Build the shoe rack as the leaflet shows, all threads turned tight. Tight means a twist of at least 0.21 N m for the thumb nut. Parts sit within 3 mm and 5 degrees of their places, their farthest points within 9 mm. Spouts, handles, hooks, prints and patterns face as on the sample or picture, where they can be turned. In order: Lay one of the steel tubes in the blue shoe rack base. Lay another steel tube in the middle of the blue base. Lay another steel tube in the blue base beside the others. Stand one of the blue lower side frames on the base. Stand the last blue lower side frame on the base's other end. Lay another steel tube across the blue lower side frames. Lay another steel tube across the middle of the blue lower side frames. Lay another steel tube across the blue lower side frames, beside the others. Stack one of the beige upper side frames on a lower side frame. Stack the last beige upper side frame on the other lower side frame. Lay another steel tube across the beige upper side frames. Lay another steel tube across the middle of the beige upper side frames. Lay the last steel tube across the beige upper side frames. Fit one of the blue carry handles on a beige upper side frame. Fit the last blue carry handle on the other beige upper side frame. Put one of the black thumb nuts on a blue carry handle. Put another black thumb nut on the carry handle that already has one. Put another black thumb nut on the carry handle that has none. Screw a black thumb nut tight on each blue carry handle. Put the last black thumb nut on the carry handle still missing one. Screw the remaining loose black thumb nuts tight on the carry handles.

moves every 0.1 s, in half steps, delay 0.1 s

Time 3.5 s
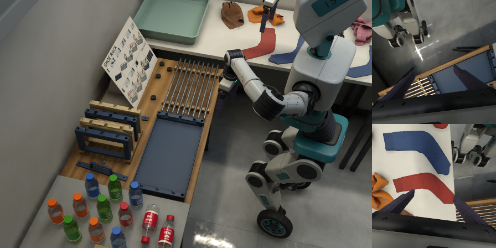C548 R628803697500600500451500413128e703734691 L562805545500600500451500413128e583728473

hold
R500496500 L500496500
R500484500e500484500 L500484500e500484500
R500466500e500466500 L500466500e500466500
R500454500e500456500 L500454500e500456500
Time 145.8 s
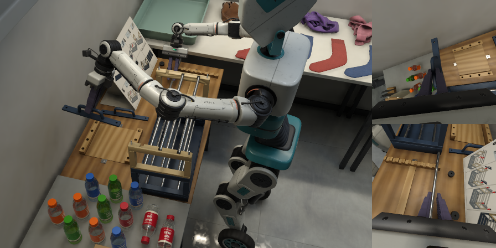C548 R501852637488585449402500522018e580780653 L425774504464589473531539587012e502729472

hold
R501508499
R503518497
R503524497
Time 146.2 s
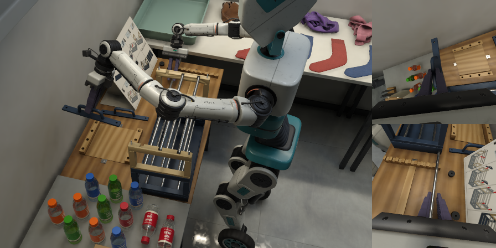C548 R502854637488585449402500522018e581780653 L425774504464589473531539587012e502729472

R501526499
R500526500
R500522500
R500512500
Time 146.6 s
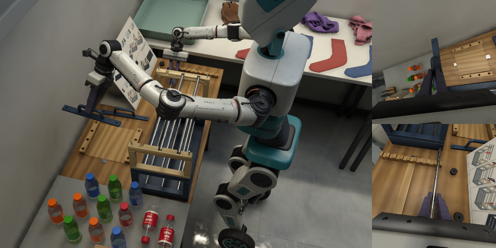C548 R502860637488585449402500522018e579782651 L425774504464589473531539587012e502729472

hold
hold
R500500500501500499482
hold
hold
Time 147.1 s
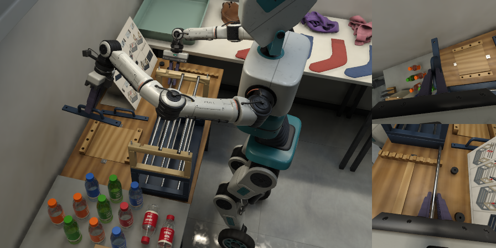C548 R502860637489586449402500522018e579782650 L425774504464589473531539587012e502729471

hold
hold
hold
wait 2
R500482500
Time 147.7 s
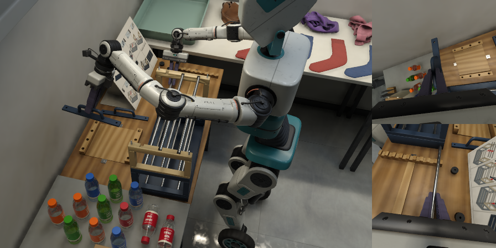C548 R502860637489586449402500522012e579782650 L425774504464589473531539587012e502729471

R500464500
R500446500
R500432500
R501412501
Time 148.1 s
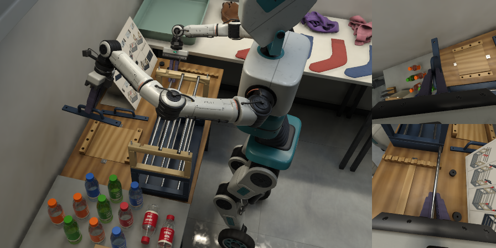C548 R502849637489586450402500522012e582779655 L425774504464589473531539587012e502729471

R505398503
R509392510500500500500
R515392516
R517392519
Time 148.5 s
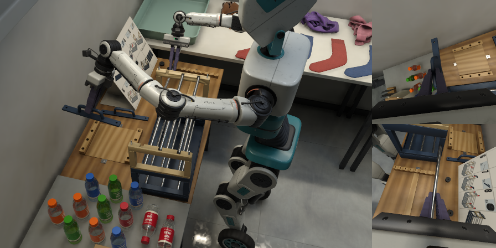C548 R504826639488586450403500522012e586770661 L425774504464589473531539587012e502729472

R517394519
R516394518500498500500
R516394518
R518394508
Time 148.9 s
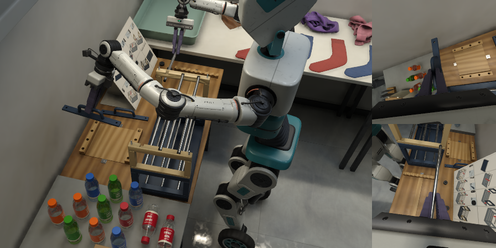C548 R507806643488586450402499522012e588761664 L425774504464589473531539587012e502729472

R516396494
R512406465
R509420435
R499442412501498499500
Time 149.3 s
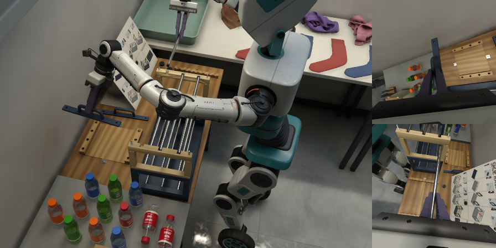C548 R510784639488586451402499522012e587753665 L425774504464589472531539587012e502729472

R490462402
R482484396
R478494394
R476500392
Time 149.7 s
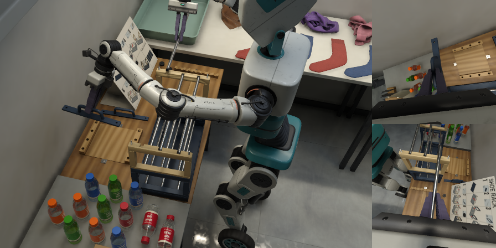C548 R507777614490587451402500521012e580753661 L425774504464589472530539587012e502729472

R476500392
R476500392500498500500
R475500394
R475500394
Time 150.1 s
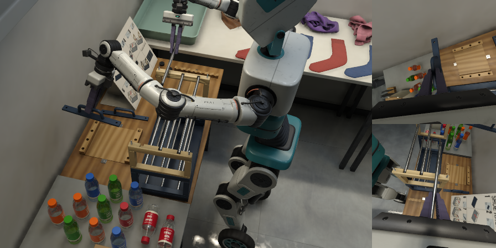C548 R502777593490587451402500520012e569752652 L425774504464589472530539587012e502729472

R476500392
R478500394
R475500394
R475500394
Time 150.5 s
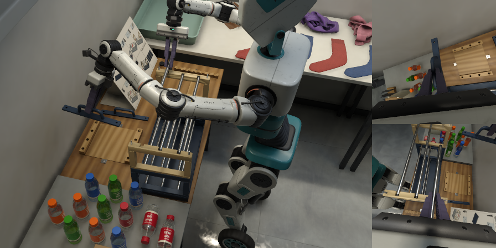C548 R496778567490587451402500520012e558751640 L425774504464589472530539587012e502729472

R478500394
R478498394
R478500394501498501500
R475500397
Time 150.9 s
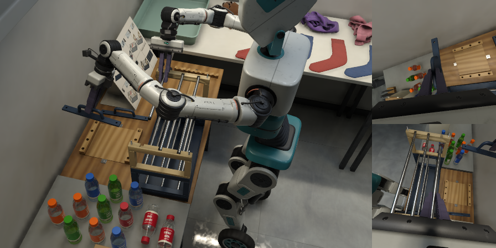C548 R491778543491587452402500519012e549747623 L425774504464589472530539587012e502729472

R476500401
R482506420
R489514446
R493522474
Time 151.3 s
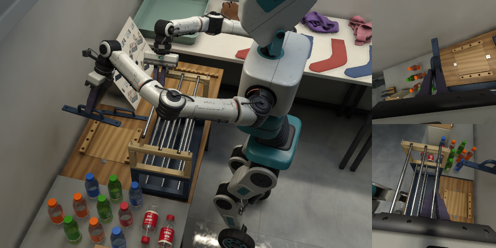C548 R488779526491587452402500519012e545745607 L425774504464589473530539587012e502729472

R498524491
R500514500
hold
hold
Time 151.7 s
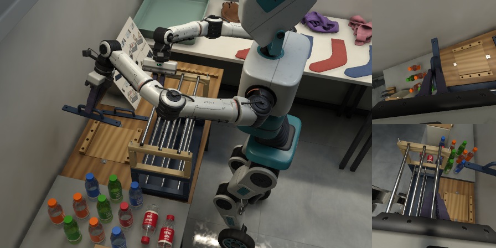C548 R487783524490587452402500519012e545747607 L425774504464589473531539587012e502729472

R500500500
R499502501
R499510501
R500518503
R501520501
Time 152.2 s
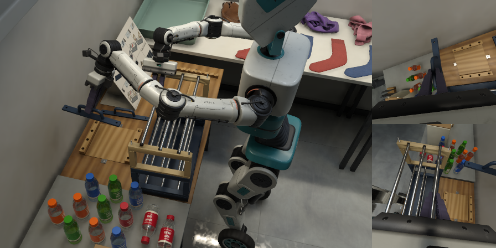C548 R487784524490587452402500519012e545748608 L425774504464589473531539587012e502729471

R499516499499500499500
R499510496
R500508494497500500500
R500510497496500501500
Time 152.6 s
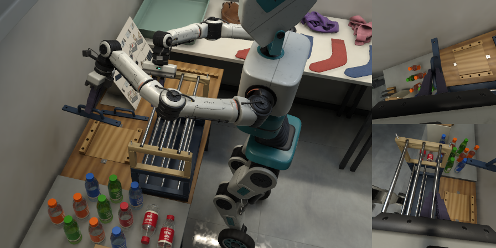C548 R487787524491587451402500519012e545750608 L425774504464589473531539587012e502729471

R500512500496500501500
hold
hold
hold
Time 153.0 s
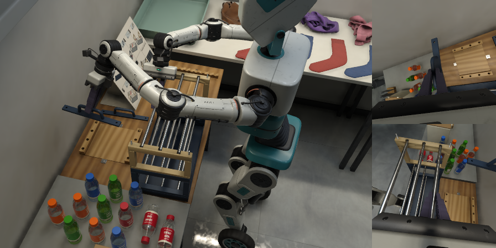C548 R487789524490585449402500519012e545752609 L425774504464589473531539587012e502729471

R500504500500500500510
R500504500500500500506
hold
hold
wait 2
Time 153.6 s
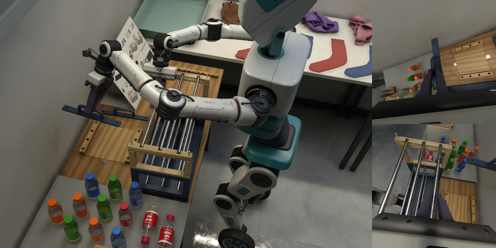C548 R487789524490585449402500519018e545752609 L425774504464589473531539587012e502729471

R500490500 L500490500
R500474500 L500476500
R514460506504500499520 L507466507500502500500
R536454519513500496500 L517464525500508500500
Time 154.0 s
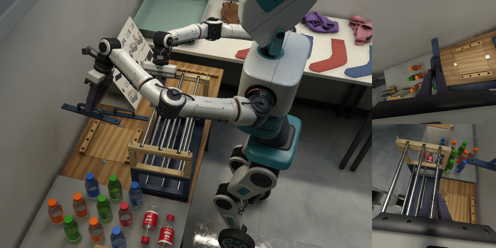C548 R488785524491586450402500519018e545749609 L425770504464589473531539587012e503727472

R560462535520500495500e506470524 L531472547500516500500
R584480546523500496500e509478540 L548486569499522499500
R596494554526500496500e513482547 L559496584499524499500
R599500557527500494500e513484542 L561498590500524500500
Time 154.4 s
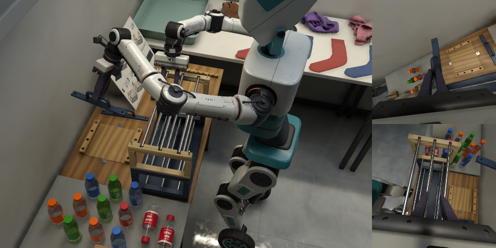C548 R504779533492593465402499520038e547743617 L435766518461589478544539581012e503724473

R600498555526498493500 L561496590500526500500
R602496554526498493500 L560496588501526499500
R599498554527500492500e517450528 L561498590501526499500
R596498554526500493500e522432528 L561498590500526500500
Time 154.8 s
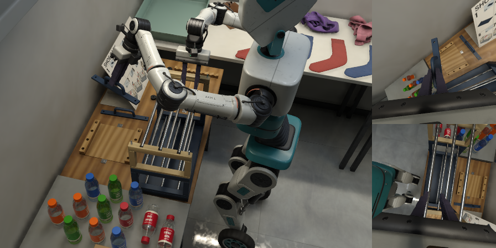C548 R526779545496599483402499519038e550736624 L448766538457589486559539571012e503723479

R585498547523500493500e523436523 L561496590500526500500
R569498538519500494500e516458512 L563496591501526499500
R548498527514500495500e510474505 L560498588501524499500
R534498520510498496500e508478503 L557498585500524500500
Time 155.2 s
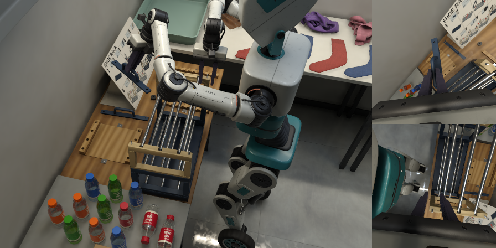C548 R542778554499600498402499519038e554726628 L463765560455589496572539557012e504722489

R522500513506500497500e507484505 L552496574500522500500
Re504490502 L542498559500518500500
R501500499 L530498543500512500500
L521500530500508500500
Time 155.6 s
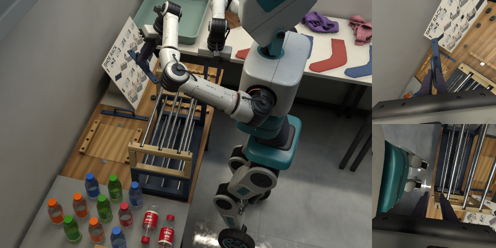C548 R544778555500600500402500519038e555724628 L471765571455589500578540548012e505721498

R500500500 L513500518501506499500
hold
L501500501
hold
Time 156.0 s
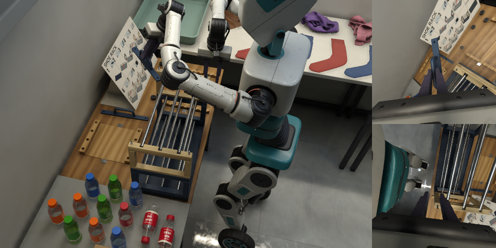C548 R544778555500600500402500519038e555724628 L473765574455589502580539546012e505721499

hold
B500500503
B500500510
B500500520
L499500499 B500500531
